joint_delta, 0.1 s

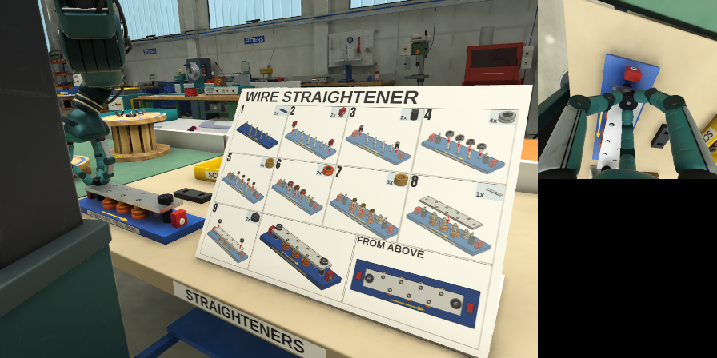R joints -35 33 55 36 -98 76, 423 308 71, 4 -4 -100, 78 -63 5, 22, tips 0 -17 151, 17 10 151, -18 10 152. Torso joints 844. Base. Camera -280 -297 295, 93 25 -28, 25 -97 -5

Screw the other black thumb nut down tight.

R504469557510546599498t500528483i465480471m537478469
